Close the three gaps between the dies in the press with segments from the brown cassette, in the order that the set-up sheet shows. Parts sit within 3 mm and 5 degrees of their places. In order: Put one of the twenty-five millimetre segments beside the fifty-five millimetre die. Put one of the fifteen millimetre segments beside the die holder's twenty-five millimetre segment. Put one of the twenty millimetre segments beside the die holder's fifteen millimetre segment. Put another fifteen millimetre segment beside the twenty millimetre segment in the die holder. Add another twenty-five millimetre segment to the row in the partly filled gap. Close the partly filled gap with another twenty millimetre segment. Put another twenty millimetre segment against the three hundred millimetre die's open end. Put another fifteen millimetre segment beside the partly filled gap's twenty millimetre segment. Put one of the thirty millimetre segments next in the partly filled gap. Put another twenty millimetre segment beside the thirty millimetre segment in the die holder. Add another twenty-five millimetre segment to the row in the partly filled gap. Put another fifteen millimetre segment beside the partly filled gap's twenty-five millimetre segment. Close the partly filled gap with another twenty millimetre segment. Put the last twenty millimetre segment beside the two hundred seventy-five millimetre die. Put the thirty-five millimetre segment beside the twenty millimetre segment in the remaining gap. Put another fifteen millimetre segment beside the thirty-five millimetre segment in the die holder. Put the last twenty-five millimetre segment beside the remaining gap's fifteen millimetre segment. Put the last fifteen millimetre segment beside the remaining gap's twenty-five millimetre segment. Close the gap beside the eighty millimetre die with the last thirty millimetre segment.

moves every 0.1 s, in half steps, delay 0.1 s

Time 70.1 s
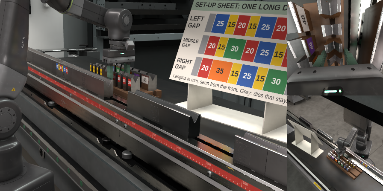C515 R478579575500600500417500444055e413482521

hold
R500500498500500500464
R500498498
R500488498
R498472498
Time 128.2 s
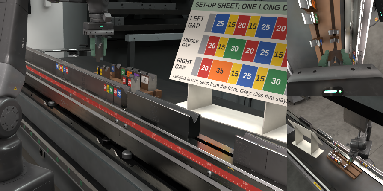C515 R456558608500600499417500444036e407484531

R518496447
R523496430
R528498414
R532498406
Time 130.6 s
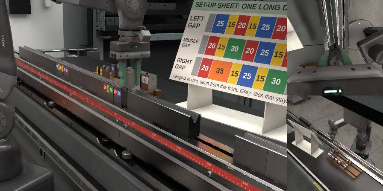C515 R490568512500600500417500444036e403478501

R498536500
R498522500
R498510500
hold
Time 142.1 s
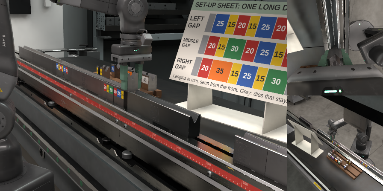C515 R491567510500600500417500444036e404478501

R498510500
R498508500
R498508500
R498508500
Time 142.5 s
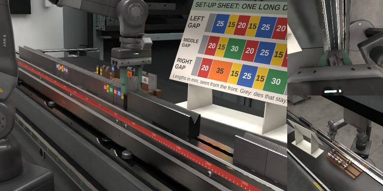C515 R491570510500600500417500444036e405478501

R498510502
R498510502
R498508500
R498508500
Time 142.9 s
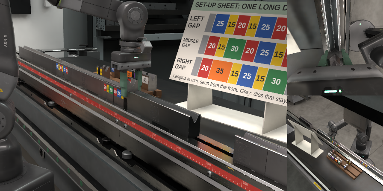C515 R491572510500600500417500444036e406479501

R498508500
R500508500
R500508500
R498510500
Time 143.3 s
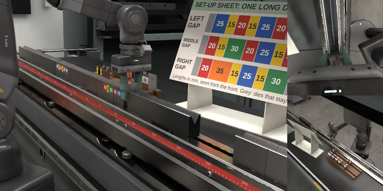C515 R491575510500600500417500444036e407479501

R496510500
R498508500
R498508500
R498508500
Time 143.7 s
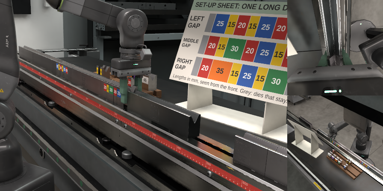C515 R491577510500600500417500444036e408479502

R498508500
R498508500500500500519
R498506500
hold
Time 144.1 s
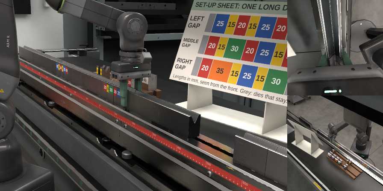C515 R491579510500600500417500444036e409479502

hold
hold
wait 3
R498480500
R500460500
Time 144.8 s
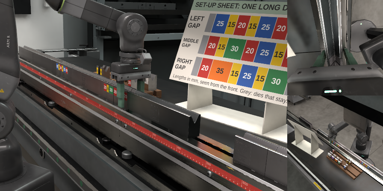C515 R491579510500600500417500444055e408479502

R498442500
R498434504
R499440514
R500456528
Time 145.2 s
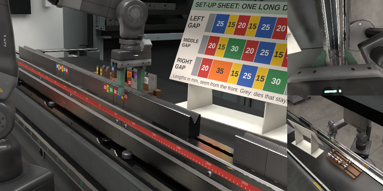C515 R491568511500600500417500444055e404478501

R501474548
R501486566
R502496580
R502500588
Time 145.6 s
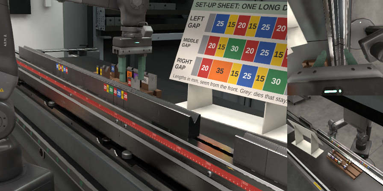C515 R491562520500600500417500444055e404478502

R502500592
R500498590
R500500582
R501500570
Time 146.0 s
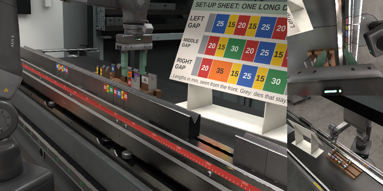C515 R492562539500600499417500444055e409479507

R502500552
R500498536
R500498522502500500500
R499498512
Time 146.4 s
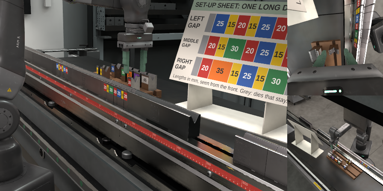C515 R493562552500600499417500444055e412480512

hold
hold
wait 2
R498512500
R498528500
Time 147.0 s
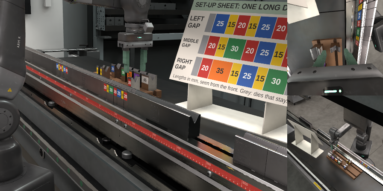C515 R493562553500600500417500444055e413481512

R498546500
R498556498
R498554500
R498546500
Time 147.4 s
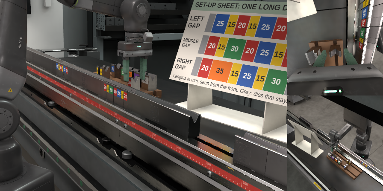C515 R493573553500600500417500444055e416482515

R498532498
R498516498
R498506500
hold
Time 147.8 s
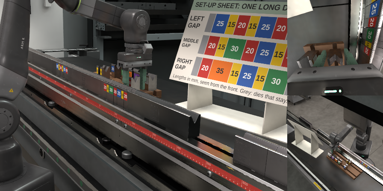C515 R493579553500600500417500444055e417482516

hold
R498498498500500500460
R498498498500500500460
R498498500500500500460
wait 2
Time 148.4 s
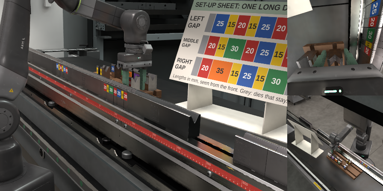C515 R493579553500600500417500444038e417482516

R498498498500500500462
hold
R500486498
R500472498
R498452500
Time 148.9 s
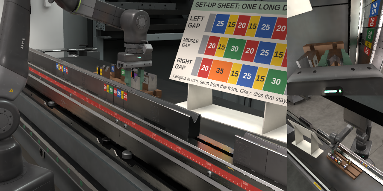C515 R493578553500600500417500444036e417482515

R498436500
R498426500
R498430498
R498448498
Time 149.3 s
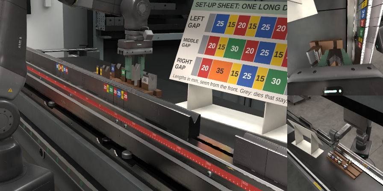C515 R493566553500600500417500444036e413481513

R498466500
R498482500
hold
hold
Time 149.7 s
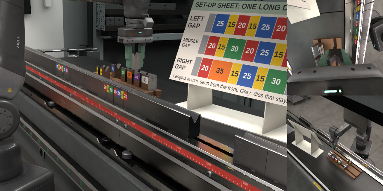C515 R493558553500600500417500444036e412480512

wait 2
R503498486
R510498469
R520496446
R527496430
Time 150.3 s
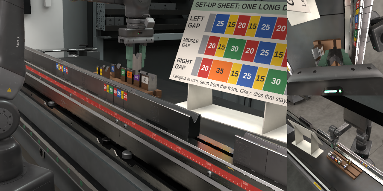C515 R494558549500600500417500444036e412480510

R532496414
R536498405
R537498401
R539496401
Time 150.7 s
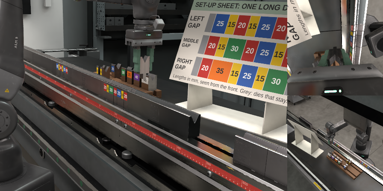C515 R501558533500600500417500444036e414480507

R539496401
R537498401
R537498401
R537496401
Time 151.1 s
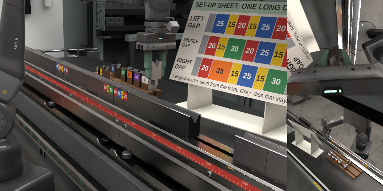C515 R509558511500600501417500444036e419481504

R539496401
R537498401
R537498403
R537496403
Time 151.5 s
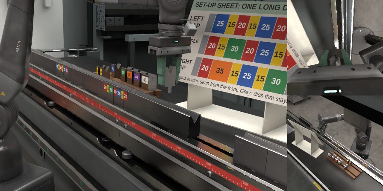C515 R518558489500600501417500444036e427483499

R539496401
R537498401
R537498403
R538496405
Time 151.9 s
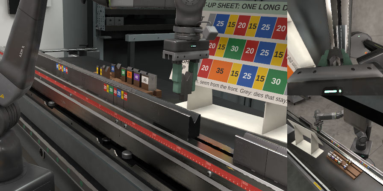C515 R527558465500600501417500444036e441489491

R532498414
R527498426
R520496444
R515496461
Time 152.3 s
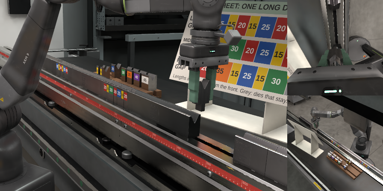C515 R534558447500600500417500444036e450495483

R508498477
R503498490
R500496496
hold
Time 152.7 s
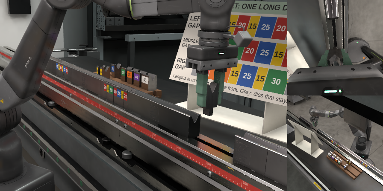C515 R536558443500600500417500444036e452497482

hold
hold
R493504509
R487514517
R483530521
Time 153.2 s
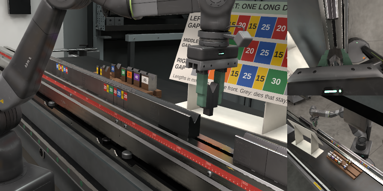C515 R536559443500600500417500444036e451496482

R483546521
R489550515
R493546509
R496536504
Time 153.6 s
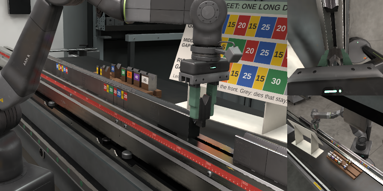C515 R533568447500600500417500444036e449495484

R496522502
R496508502
R498500500
hold
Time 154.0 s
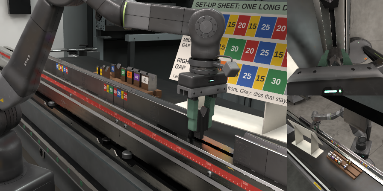C515 R533574447500600500417500444036e450495484

hold
hold
R498500502
R496504504
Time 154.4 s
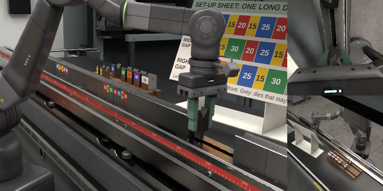C515 R533574447500600500417500444036e450495484

R496508504
R496508504
R494508504500498500500
R494506504
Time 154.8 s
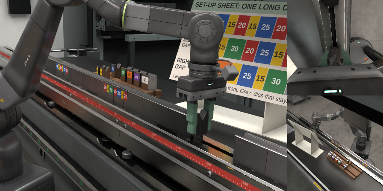C515 R533576448500600500417500444036e450495484

R496506504
R496508504
R496508504
R496506502
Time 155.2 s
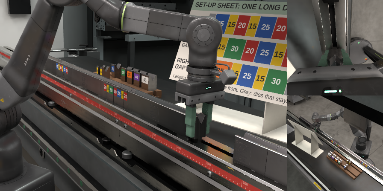C515 R532579449500600500418500443036e450495484

R498504502500500500519
hold
hold
hold
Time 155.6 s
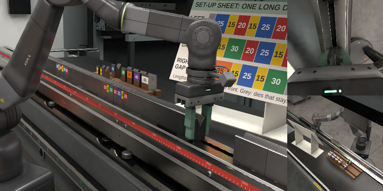C515 R532579449500600500418500443036e450495484

hold
R498500500
hold
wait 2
R498480502
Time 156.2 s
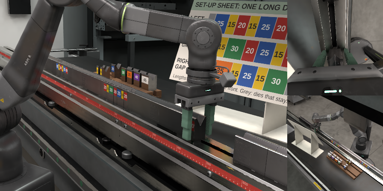C515 R532580449500600500418500443055e450495484

R498460502
R498440500
R498434502
R493442515
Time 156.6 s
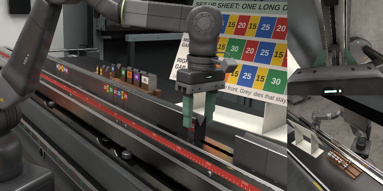C515 R532568449500600500418500443055e448494485

R484456531
R474472552
R465486571
R460494587
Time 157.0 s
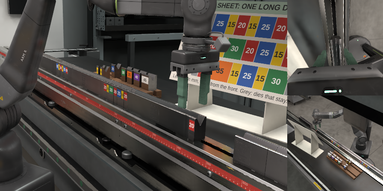C515 R528562457500600500418500443055e443491488

R457498597
R457500601
R457498601
R459498601
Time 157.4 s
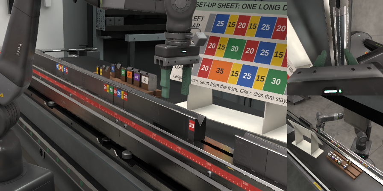C515 R520562478500600500418500443055e432485496

R459498603
R461500603
R463500603
R465498603
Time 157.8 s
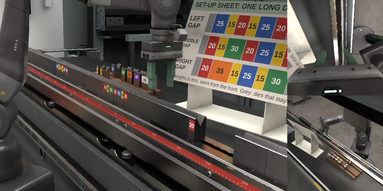C515 R510562503500600500418500443055e420481502

R465498605
R465498605
R467500605
R469498606
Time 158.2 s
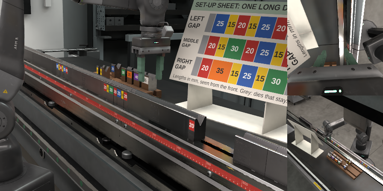C515 R504562526500600499418500443055e416481507

R471498606
R473498606
R475500606
R475500606
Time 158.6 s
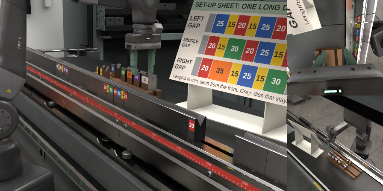C515 R498562549500600499418500443055e416481513

R477500606
R477498606
R479500606
R481500596
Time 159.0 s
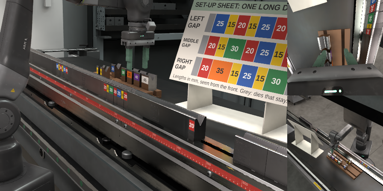C515 R494562569500600499418500443055e418483519

R484498581
R486498559
R491500541
R494498524
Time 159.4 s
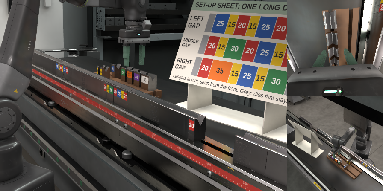C515 R491562585500600499418500443055e420486528

R495498514
hold
hold
hold
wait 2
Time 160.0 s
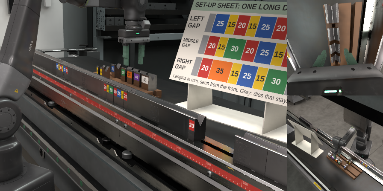C515 R491562588500600500418500443055e421487530

R498498496
hold
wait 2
R500510498500502500500
R502526498
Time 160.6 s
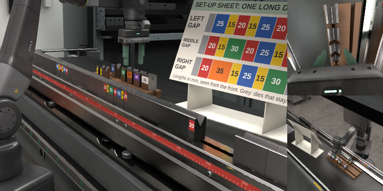C515 R491562588500600500418500443055e420486530

R500544498
R498556498
R498554498500502498500
R498546498
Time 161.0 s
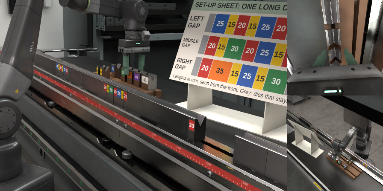C515 R491574588500600500417500445055e422488532

R498530498
R498516498
hold
R500500500
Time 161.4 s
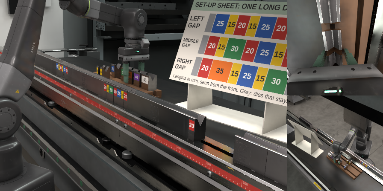C515 R491578588500600500417500445055e423488533

R500500500500500500460
R498498498500500500460
R498498498502500500460
R498498498
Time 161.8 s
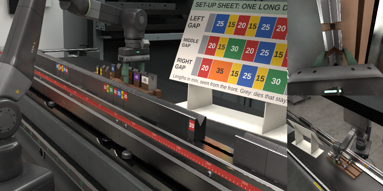C515 R491579588500600500417500445055e423488533

R498498498500500500500
R498498498500500500464
R498496498
R498486498
R498472498
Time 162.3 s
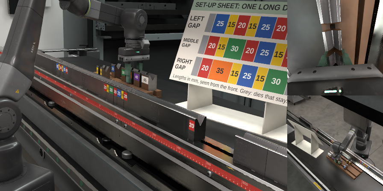C515 R491579588500600500417500445036e423488533

R498450500
R498430500
R498424498
R498428498
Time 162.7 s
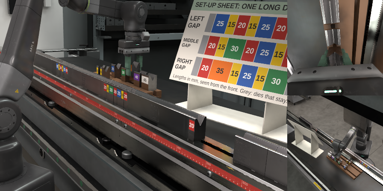C515 R491570588500600500417500445036e421487531

R500446498
R500464500
R498482500
R498492498
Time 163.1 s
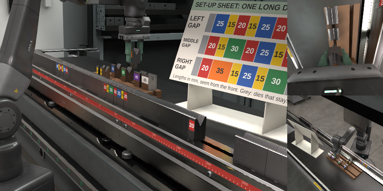C515 R491558588500600500417500445036e420486529

hold
R498494498
R498494496
R501496484
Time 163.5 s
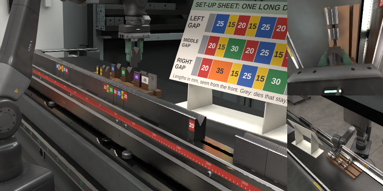C515 R491558588500600500417500445036e420486529

R504496468
R506494445
R511494425
R516496407
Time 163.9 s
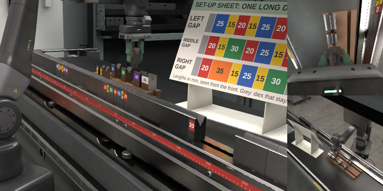C515 R493558579500600500417500445036e418484523

R517496399
R517496395
R519494394
R521494396498498500500
